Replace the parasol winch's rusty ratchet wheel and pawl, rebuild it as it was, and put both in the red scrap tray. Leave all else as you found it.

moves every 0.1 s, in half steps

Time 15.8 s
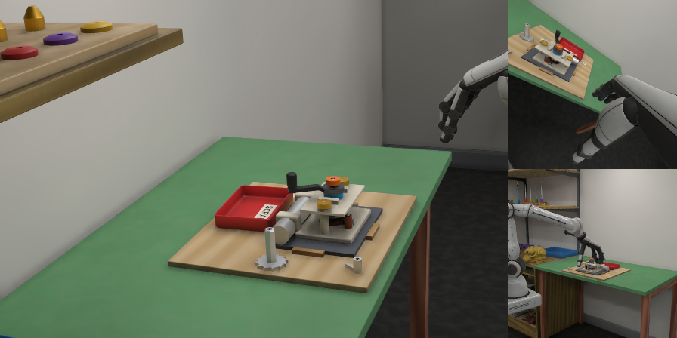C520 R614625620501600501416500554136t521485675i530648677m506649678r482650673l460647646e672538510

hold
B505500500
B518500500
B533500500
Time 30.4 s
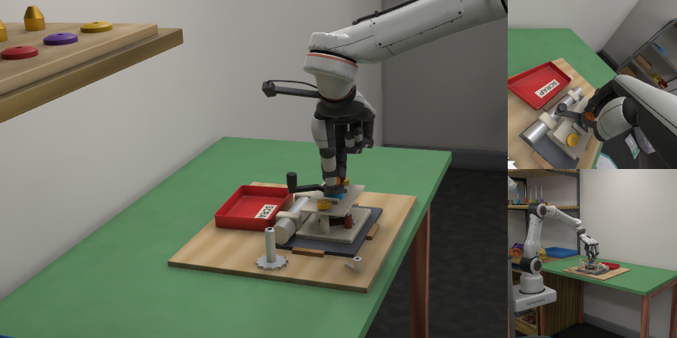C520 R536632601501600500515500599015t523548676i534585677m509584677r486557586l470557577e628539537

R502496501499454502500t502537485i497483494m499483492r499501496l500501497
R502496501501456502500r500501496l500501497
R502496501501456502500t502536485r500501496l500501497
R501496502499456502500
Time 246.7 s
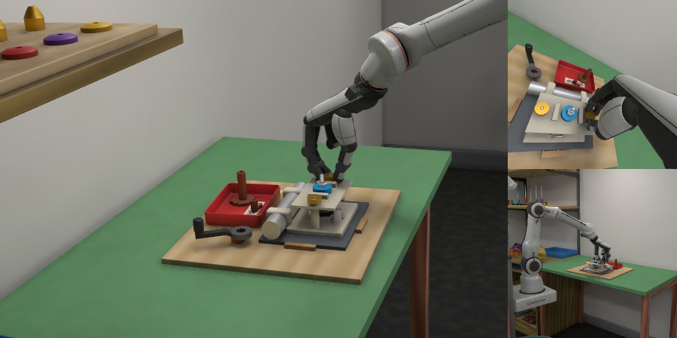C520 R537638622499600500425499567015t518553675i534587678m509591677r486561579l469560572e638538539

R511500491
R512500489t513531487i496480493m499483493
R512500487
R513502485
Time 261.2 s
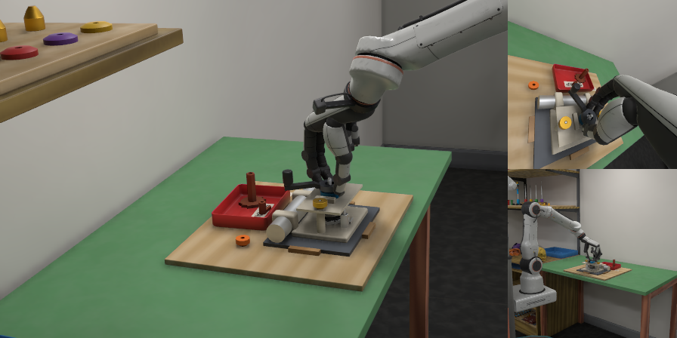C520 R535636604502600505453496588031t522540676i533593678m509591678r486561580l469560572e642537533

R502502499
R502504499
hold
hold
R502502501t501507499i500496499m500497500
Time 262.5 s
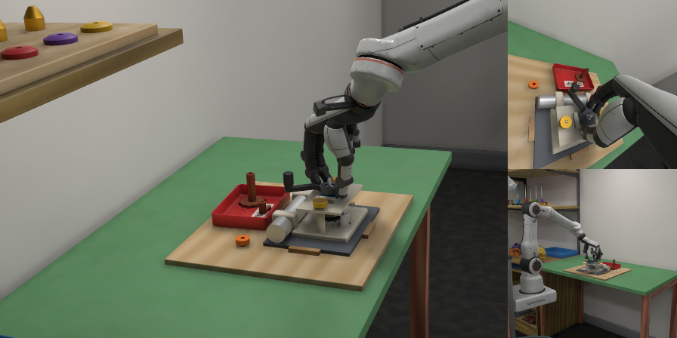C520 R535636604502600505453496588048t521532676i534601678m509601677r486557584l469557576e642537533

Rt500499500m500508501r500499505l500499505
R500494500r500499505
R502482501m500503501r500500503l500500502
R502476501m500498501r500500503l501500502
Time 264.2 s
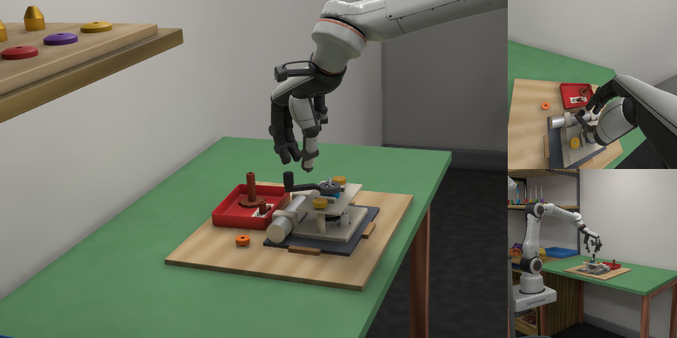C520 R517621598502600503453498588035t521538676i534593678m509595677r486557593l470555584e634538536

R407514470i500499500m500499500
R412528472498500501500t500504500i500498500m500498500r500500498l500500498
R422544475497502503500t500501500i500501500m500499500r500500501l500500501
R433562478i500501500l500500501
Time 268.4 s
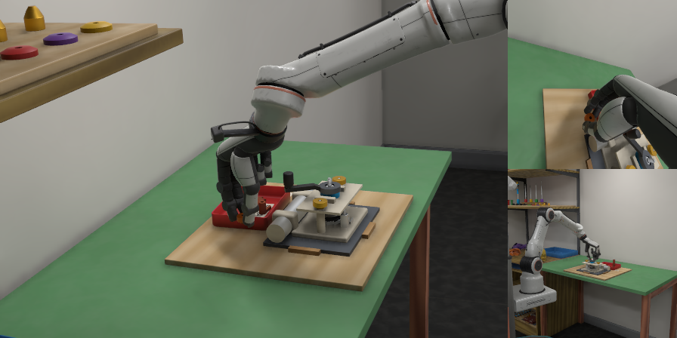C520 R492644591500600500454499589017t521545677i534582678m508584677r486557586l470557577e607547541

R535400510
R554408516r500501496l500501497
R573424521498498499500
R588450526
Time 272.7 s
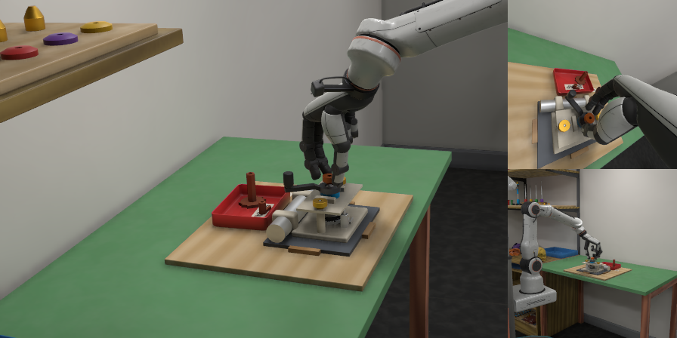C520 R534631603500600500454500589034t521538677i534593678m509594678r486558586l468558577e643537533

R499500502t500501500r500499504l502496505
R486502511r500500503l501498504
R473504519r500500503l500500503
R467498520r500500503l500500503
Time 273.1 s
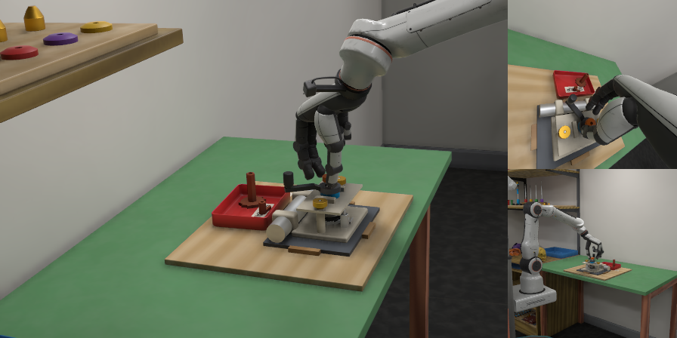C520 R530631605500600499454501589039t521533678i534594678m509594678r486558590l469556583e639538535

R470492518t501505499r500500503
R480492525t500508498r500500503
R494494534t499509498
R511500534t497507498
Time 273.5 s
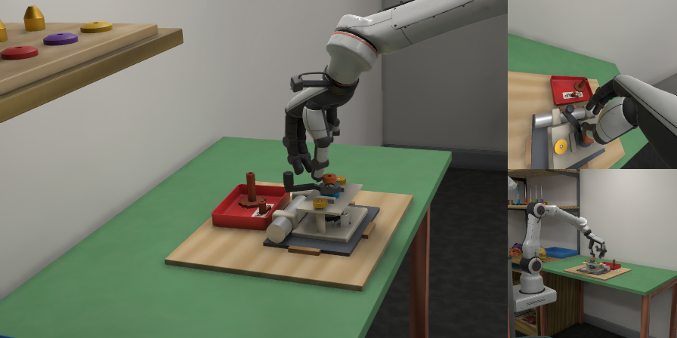C520 R526630611500600499454501589031t525541676i534594678m509594678r486557593l469555585e634538538

R523506530
R532510518t494500500
R534506506t496498501
R533504493t497495501
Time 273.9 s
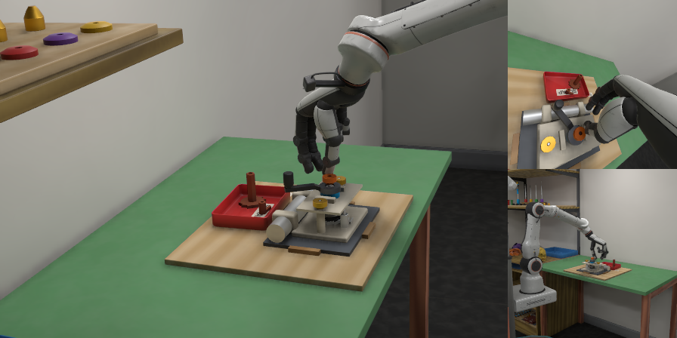C520 R532632614500600499454500589027t519545675i534594678m509594678r486558593l469555585e636538537

R528502481t499493501
R516498473t501493501
R505498468t502493502
R494498469t504494502
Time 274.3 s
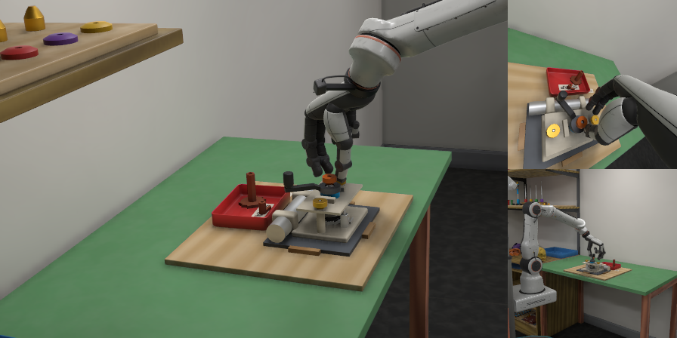C520 R535632609500600500453500589034t515538676i534594678m509594678r486558593l469555585e641538534

R485498475t506496501
R476498483t508500501
R471496492t508503500
R468492503t507506499
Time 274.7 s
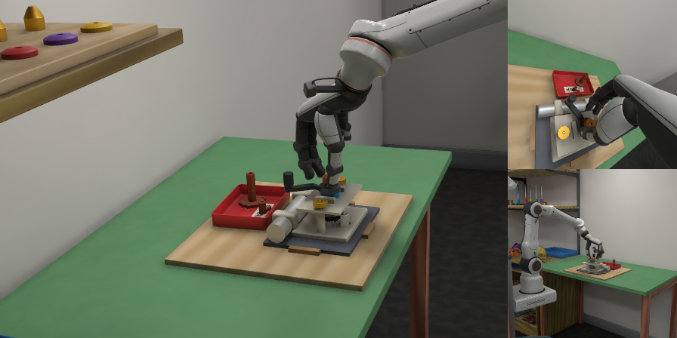C520 R530631606500600500453500588041t523532678i534594678m509594678r486558593l469555585e639538535

R469490512t504509499
R481490523t501509498
R492492533t499508499
R509500534t497505499
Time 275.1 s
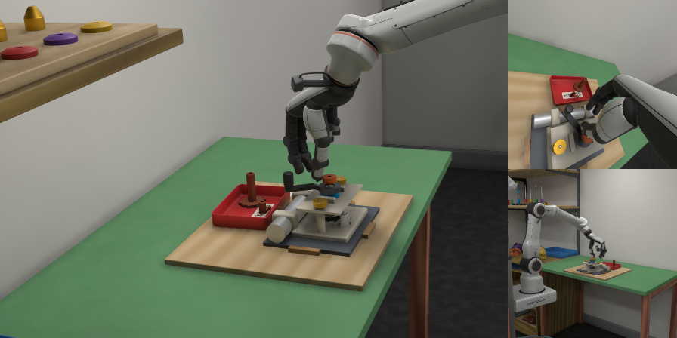C520 R526630611500600500454500589031t526542676i534594678m509594678r486558593l469555585e634538538

R521506527t496502500
R531508515
R532506503t497497500
R533504493
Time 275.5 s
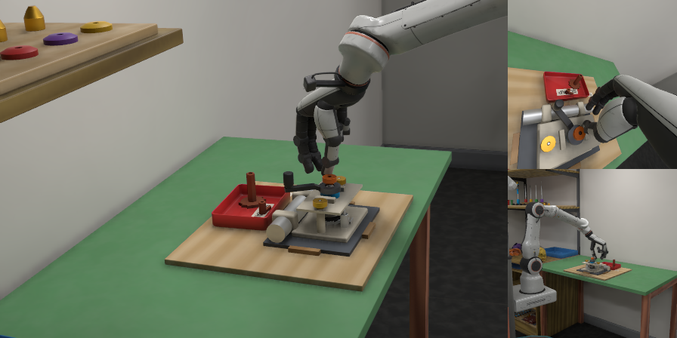C520 R532632614500600500454500589026t522546675i534594678m509594678r486558593l469555585e637538537

R528502481t497493501
R517500472t499491502
R503498468t500491502
R493498469t503492502
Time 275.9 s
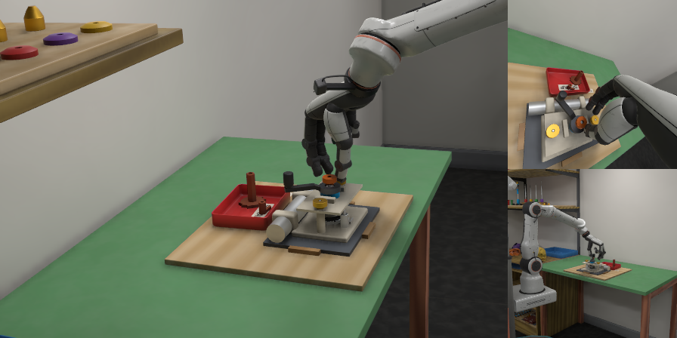C520 R535632609500600500454500589035t516538677i534594678m509594678r486558593l469555585e641538534

R483498474t506495501
R476498483t507499500
R476498489t507503500
R500498485t506506499
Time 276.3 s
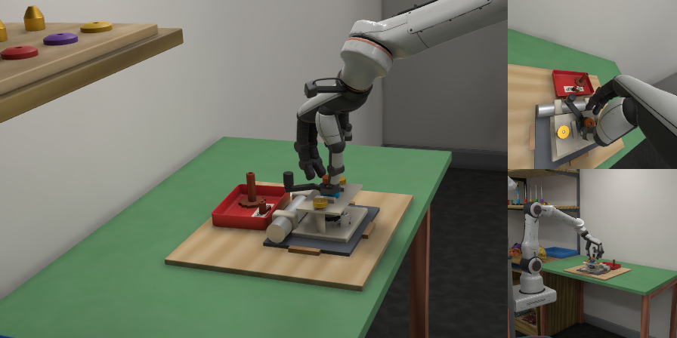C520 R531632605500600500453500588040t522532678i534594678m509594678r486558593l469555585e639538535

R522500481t504508499
R523498486t501506499
Rt498503500
Rt497501500
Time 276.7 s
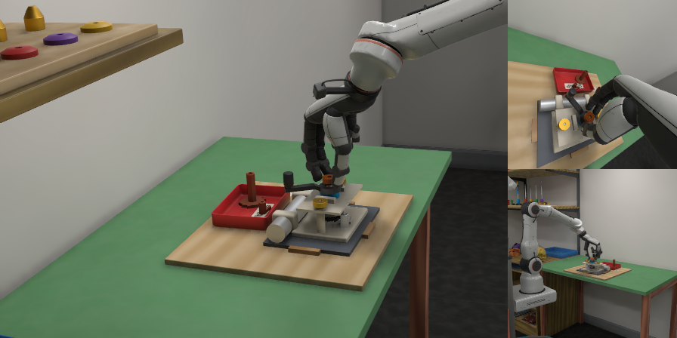C520 R535632603500600500454500589033t523539677i534594678m509594678r486558593l469555585e643537533

hold
hold
hold
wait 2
R519498514500496500500
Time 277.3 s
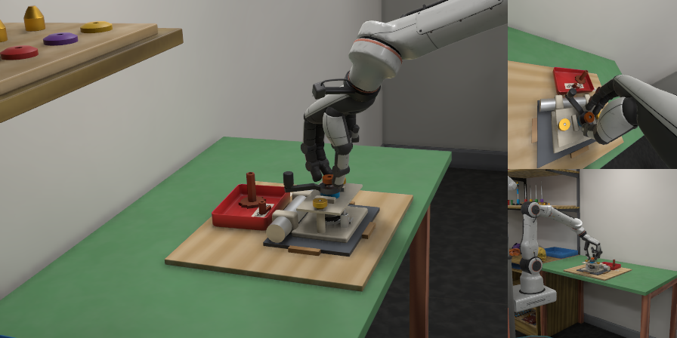C520 R535632603500600500453500588033t522540677i534594678m509594678r486558593l469555585e643537533

R531498528500494500500
R516498536
R492500533
R485500510
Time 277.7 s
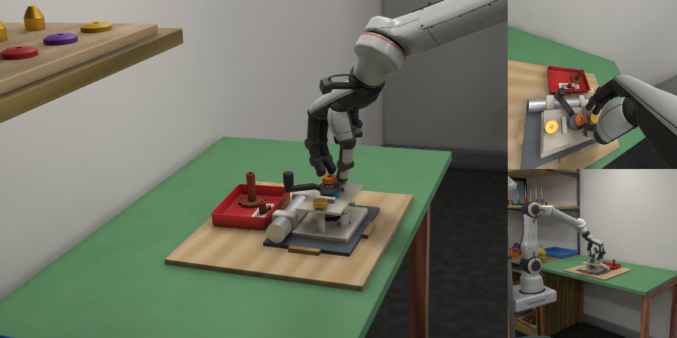C520 R537632610500600499451501587033t521539677i534594678m509594678r486558593l469555585e642537534

R486498485
R481498473
R471498473502500501500
R466498480t506503500
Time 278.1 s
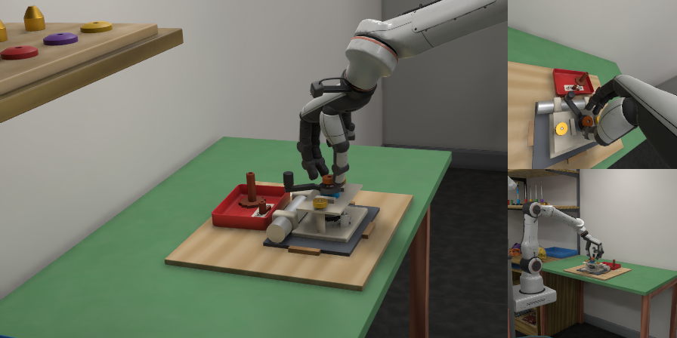C520 R532632605500600500451500587039t518534677i534594678m509594678r486558593l469555585e641538534

R472498488t507506499
R497498482t505507499
R525498480t503506499
R546498505t499502500
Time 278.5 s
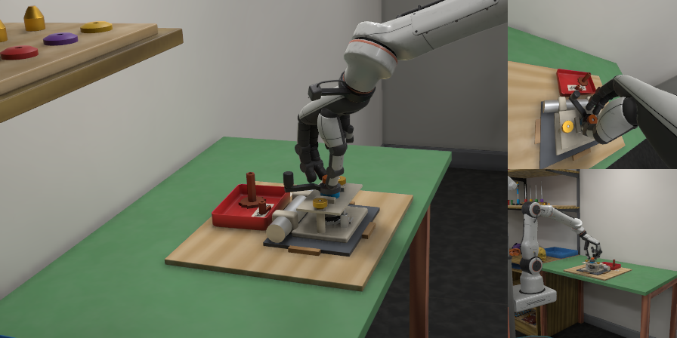C520 R533632602500600501451500587031t524541676i534594678m509594678r486558593l469555585e642537534

R550498536t498499500
R524500545t497498500
R498500537
R484500512
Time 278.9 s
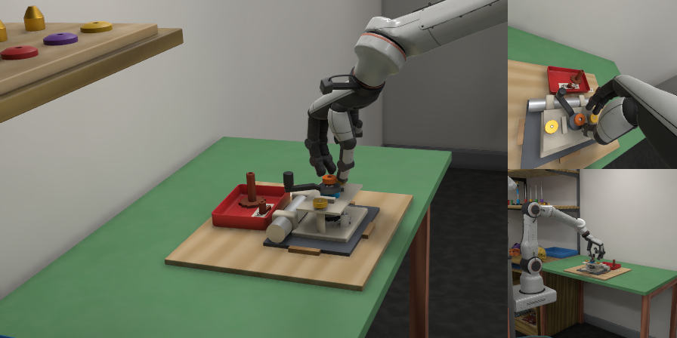C520 R537632610500600500451500587033t521539676i534594678m509594678r486558594l469555585e643537534

R486498485
R481498473
R472498473t504501501
R467498478t506503500
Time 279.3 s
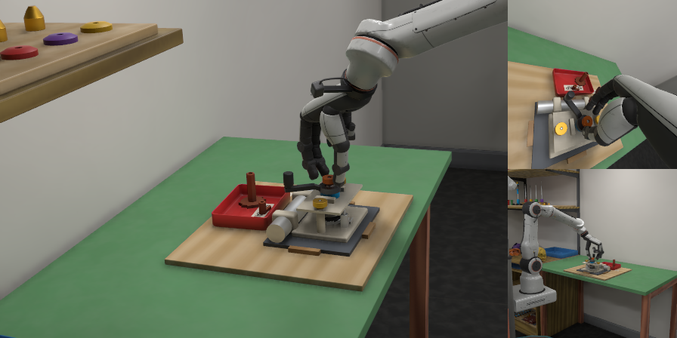C520 R532632605500600500451500587039t518534677i534594678m509594678r486558594l469555585e641538534

R471498485t507506500
R494498484t505507499
R524500482t503506499
R547498503t500501500
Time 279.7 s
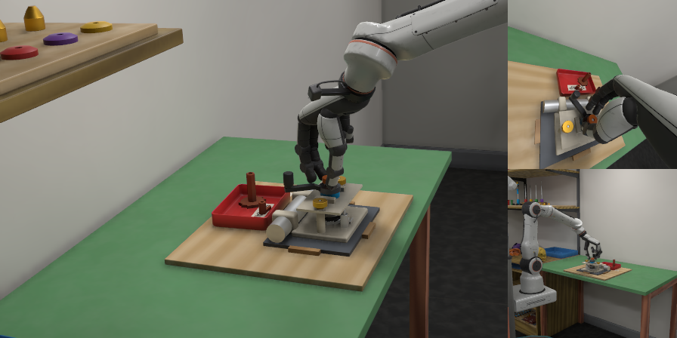C520 R533632602500600501451500587031t524541676i534594678m509594678r486558593l469555585e642537534

R551496534t498499500
R526498545t497498500
R497500539
R484500512
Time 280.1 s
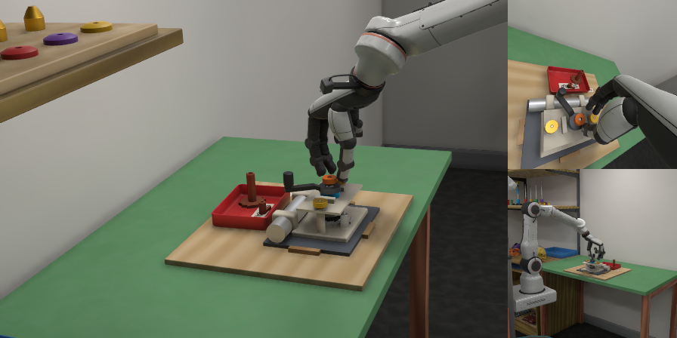C520 R537632610500600500451500587033t521539677i534594678m509594678r486558594l469555585e643537534

R485500487
R481498473
R471498473t504500500
R467498478t506503500
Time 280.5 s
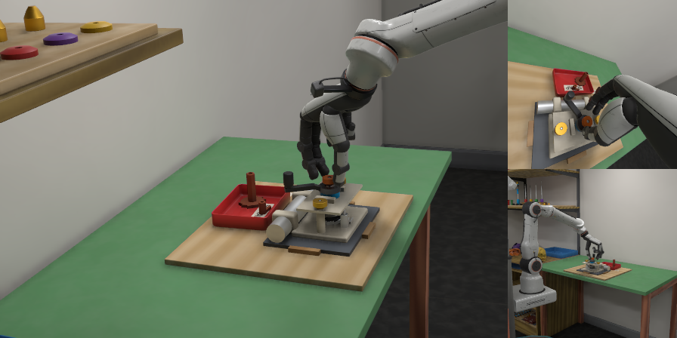C520 R532632605500600500451500587039t518534677i534594678m509594678r486558594l469555585e641538534

R471500485t507506500
R496498484t505507499
R524498482t503506499
R545498503t500502500
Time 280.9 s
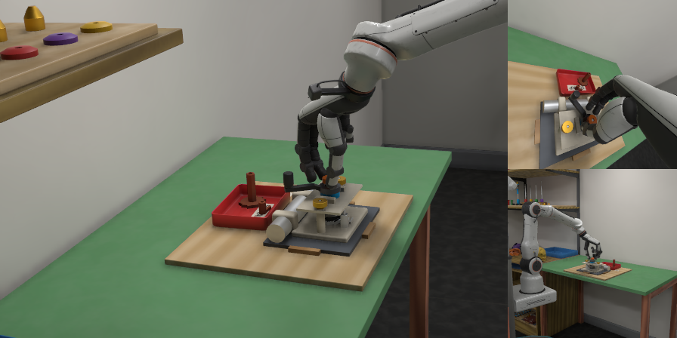C520 R532632602500600500451500587032t524541676i534594678m509594678r486558594l469555585e642537534

R551498534t498499500
R524498545t497498500
R498500537
R484500512
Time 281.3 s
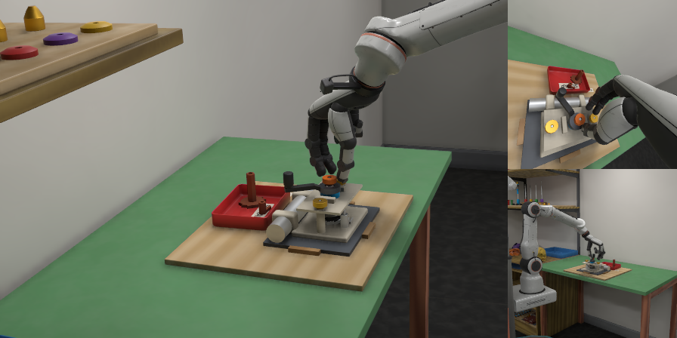C520 R537632610500600500451500587033t522540676i534594678m509594678r486558594l469555585e643537533

R485498487
R479498473
R471498473t504501500
R466498480t506503500
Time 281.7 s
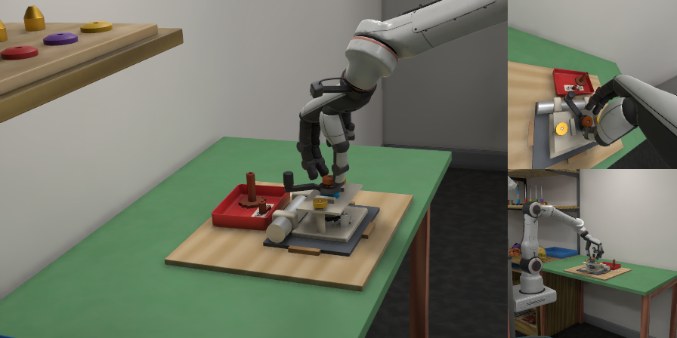C520 R532632605500600500451500587039t518534677i534594678m509594678r486558594l469555585e641538534

R472498488t507506500
R498498485t505507499
R525498480t502506499
R545498503t499502500
